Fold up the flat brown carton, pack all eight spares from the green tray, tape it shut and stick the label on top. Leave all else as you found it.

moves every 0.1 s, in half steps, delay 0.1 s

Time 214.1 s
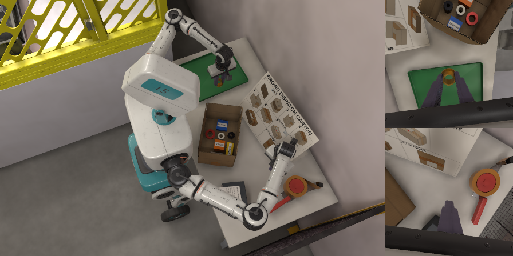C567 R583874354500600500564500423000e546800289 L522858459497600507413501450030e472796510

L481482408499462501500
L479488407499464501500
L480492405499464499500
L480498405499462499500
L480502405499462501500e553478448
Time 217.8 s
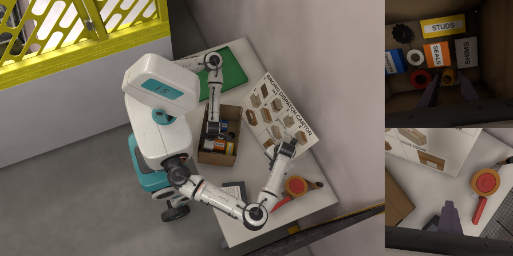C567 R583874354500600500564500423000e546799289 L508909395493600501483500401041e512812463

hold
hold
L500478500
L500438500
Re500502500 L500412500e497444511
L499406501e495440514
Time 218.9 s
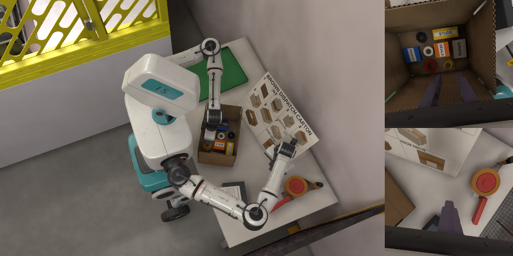C567 R583874354500600500564500423000e546800289 L508873395493600501483500401039e509789468

L500406500
L500428500
L500466500
hold
hold
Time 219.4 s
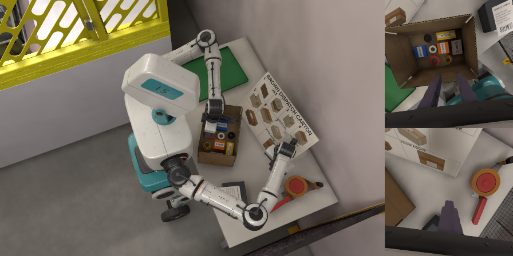C567 R583874354500600500564500423000e546800289 L508855395493600501483500401039e506783469

hold
B498500496
B494500485
B488500469
R499498496 L499500496 B483501454
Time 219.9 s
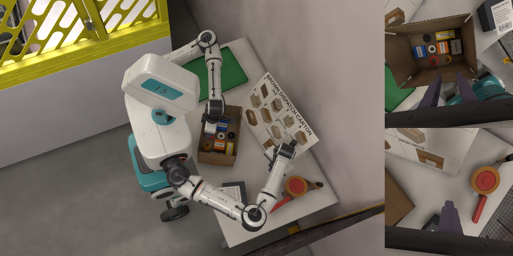C567 R581874350500600500561500421000e539800284 L507856393493600501480500402039e508783465

B479501442
B477501435
R499500499 B476501433
B477502435
B479502442
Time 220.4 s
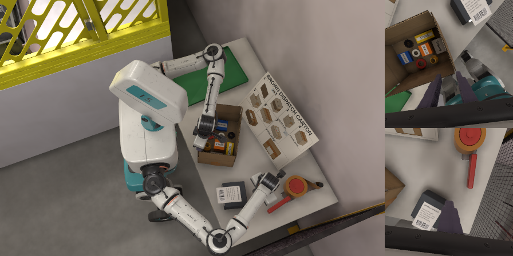C567 R558874316500600500541500409000e500800261 L496856375493600503458500409039e515783444

B483501452
B488500466
R503502503 B494500482
B497500499
R503500503 L503500503 B495500516
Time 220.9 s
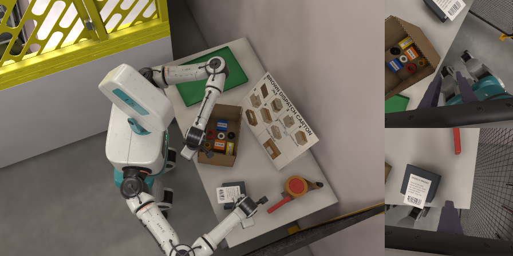C567 R541874300500600500529500404000e482800255 L488856366494600504446500416039e516783435

B490500532
R500498503 B484499546
L497500503 B479499557
B476499564
R499500501 B475499567
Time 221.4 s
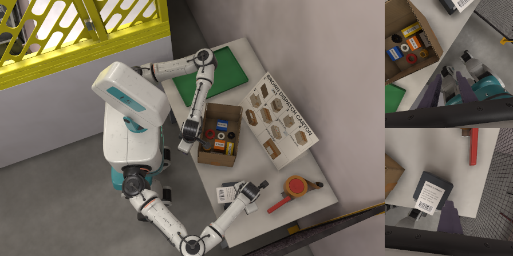C567 R545874320500600500544500410000e494800267 L481856377493600503460500408039e494783451

B476498566
R500500500 B479498560
B483499550
B487500537
R501500499 B492500521
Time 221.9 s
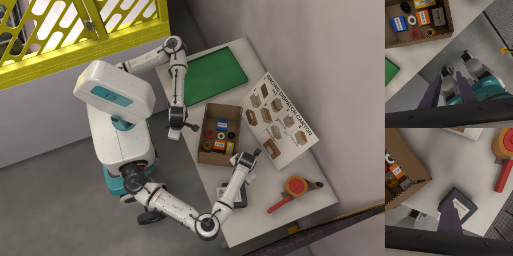C567 R542874347500600500563500422000e505800284 L468856389493600501482500402039e466783463

L501500499
R501502496
hold
hold
hold
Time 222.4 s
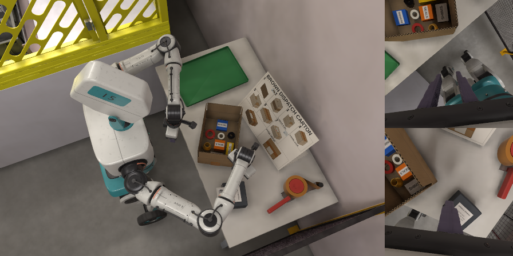C567 R542874349500600500564500424000e505800284 L467856389493600501484500401039e465783463

hold
R500500500
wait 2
R492494506503486503500 L527490527500500500495
R485488513504472507500 L554480553500500497491
R482486516504466507500 L563478561
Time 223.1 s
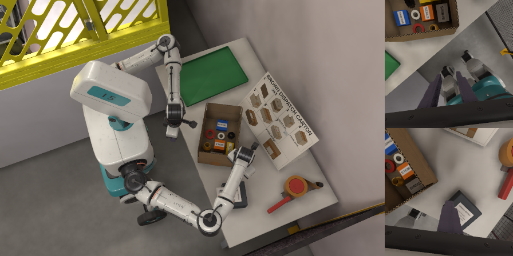C567 R541873350498600501570502429000e505800284 L471854393493600501484500401039e462783468

R482484516506466508500 L563480561500500497485
R482484513504466510500 L562484560
R483486514504466510500 L563490561500502497492
R483486514506466508500 L564496563e483502526
R482486513504468507500 L564500563500500497493
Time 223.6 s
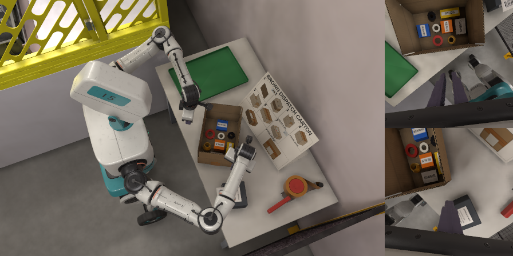C567 R536869354489599504589511455000e506799286 L488850411495600500483499401016e457785478

R482486513504468507500 L563504561501500496500
R482484513506466508500 L563510561501500496500
R482486513506466508500 L563516561
R480486512504468510500 L563522561500500497492
R482484513503468508500 L562528560
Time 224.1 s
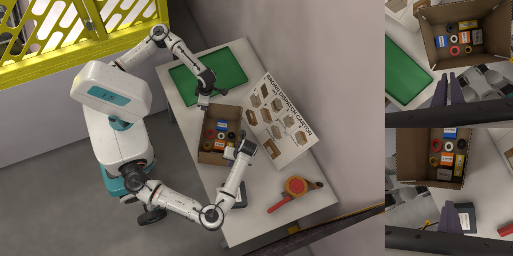C567 R530865358481598504597520487000e508799290 L506853428497600500483500401000e456790482

R483484512504466507500 L560530559501500496500e504518501
R483486512506466508500 L559532557500500494500e501512501
R483486512506470508500 L554532553
R490492507503482506500 L536518532
hold
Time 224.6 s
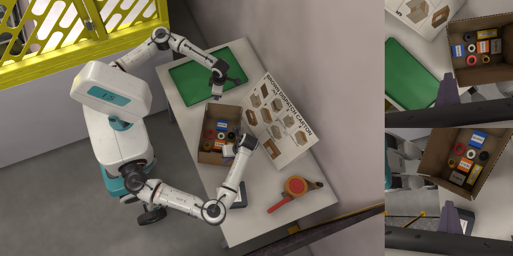C567 R526860361473596501595527517000e510799294 L521861444499600499483499401000e457794481

R499500499 L501500499503500497500
hold
hold
hold
hold
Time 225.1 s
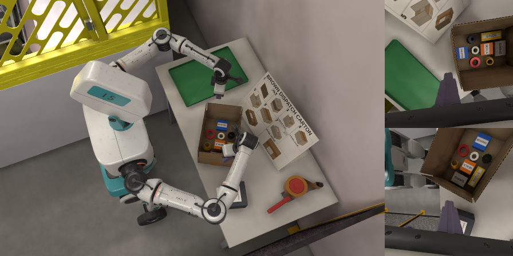C567 R526860361472596501595527518000e510799294 L522861444500600500483500401000e457794481

R500524500e500500500 L499524499
R500548500e500512497 L499548499
R500556500 L500558500
R500552503 L501552496
R503532523 L497532475
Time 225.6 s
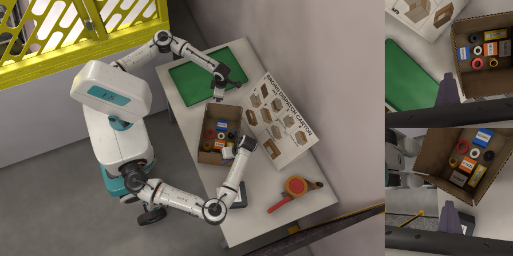C567 R526872361472596501595528518000e510803294 L522872443500600500483500401000e458800482

R506512545 L495510453
R508506549 L495506451
R506512542 L495510456
R508520538 L495518459
R507526535501500499500 L497526460497502500500
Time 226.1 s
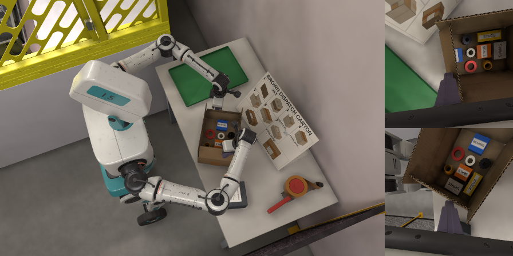C567 R527875373472596501594528518000e513805305 L520875432500600501483501401000e461801477

R507532530 L497532466
R506538525 L497536472
R506542523 L498540479
R503544523 L497544480e508516489
R500544531 L497546472
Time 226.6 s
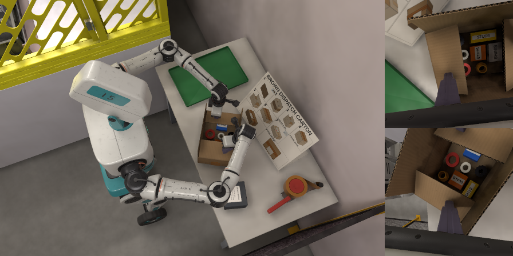C567 R528884380472596501595527518000e515809312 L519884425500600500483501402000e463806474

R498542537 L494544460
R497538523 L494540472
R500536506 L499536493
R503524500 L500522500
L500510500
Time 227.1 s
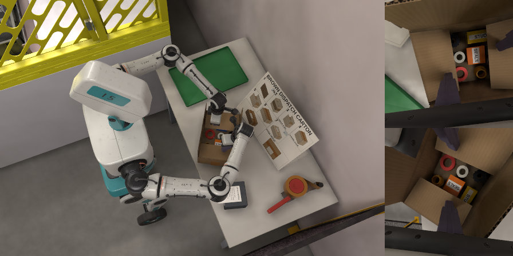C567 R528892384472596500595527517000e515813318 L519893421500600500483500402000e465810471

hold
hold
R500500497 L500484514
R500498497 L502464524499500501528
R499496496 L502472510
R497494494 L497492480500500500540
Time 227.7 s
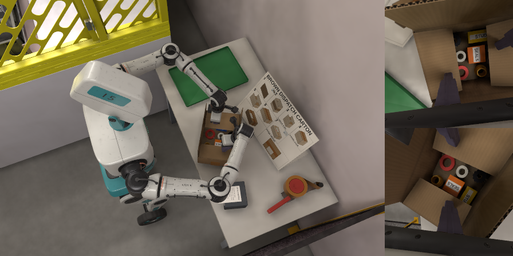C567 R528892385473596501595527518000e515813317 L519888423500600499483499402000e464808473

R496494493 L494500463500500500540
R497496494 L492502462500500500540e512492479
R497496494e500490497 L494502463500500500540e512496479
R497496494 L494502463500500500540e511502477
R497496494 L494502463499500501540
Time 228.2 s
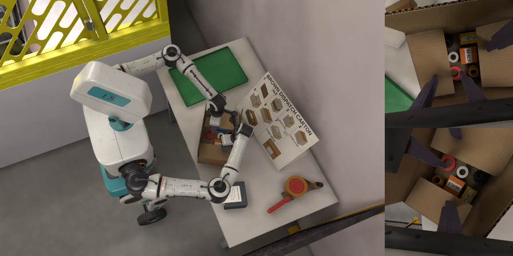C567 R528890384473596501595527518000e515811316 L517887413500600501483501402079e467807466

R498490490 L494502466497500500523
R507456482501500501500 L497502480
R518422476506500503500
R522406480509496503500
R525406488511490503500
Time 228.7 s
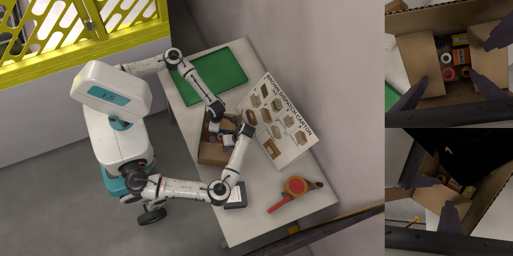C567 R530878380472596504594527519000e514805310 L517887408500600501483501402112e468807464

R528412505516482504500
R533422524518476504500
R537452545517470500500
R543484562516468496500
R548506574514468494500
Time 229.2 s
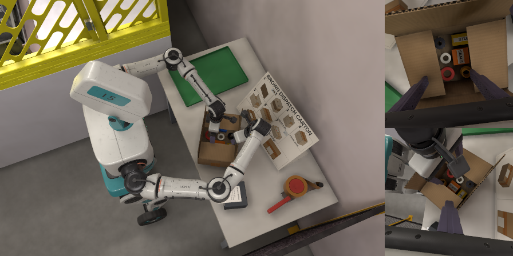C567 R539858386468594512587524543000e515801321 L517887408500600501483501402112e468807464

R548518574513472496500
R529528548507482496500
R509534517
R503526500
R501516499501502499500
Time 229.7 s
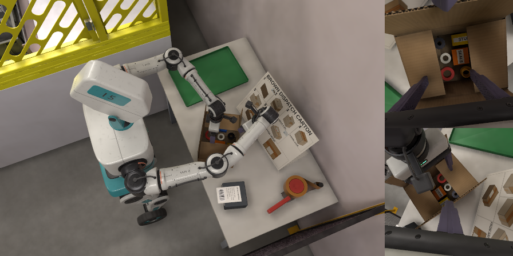C567 R546864399468594514579518559000e513804337 L517887408500600500483501402112e468807464

R489512500
R475514503
R468518505499500501500
R465522505501500504500
R460526506501500507500
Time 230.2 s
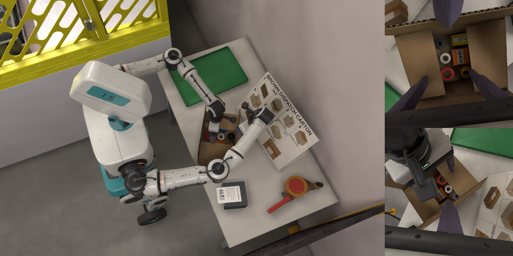C567 R541864400468594515579517559000e515805331 L516887408501600500483500402112e468807464

R458532506503500508500
R456540508504500513500
R458546509507500515500
R463552517512502517500
R471556522514502517500
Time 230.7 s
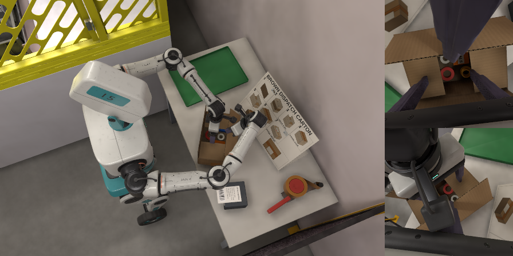C567 R529871402458589520577523560000e515812327 L516887408501600500483500402112e468807464

R483552512516502513500
R496546496516504507500e497530469
R514538486516504504500
R528532483516504504500
R525528488510504501500
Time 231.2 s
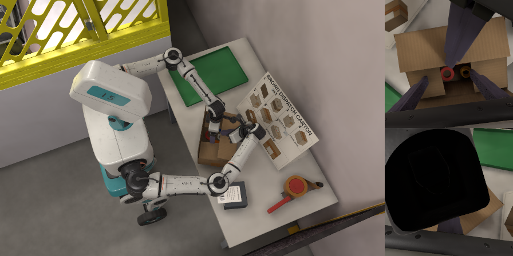C567 R528882403450580534576521562000e514821322 L516887408501600500483500402112e468807464

R515524493504504499500 L499496499500502500460
R510518496 L499460496500514497460
R507510496499502496500 L499420493499526493460
L493412490498532490460
L487426487500534489460e487454519
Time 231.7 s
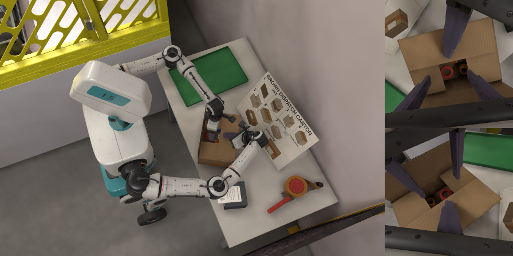C567 R530885402451578539577518562000e513823320 L516876407505600499469501405075e467800467

L484440485501534487460
L484450485503532486460
L479458485501532484460
L474464486501532484474
L469476489504530484500
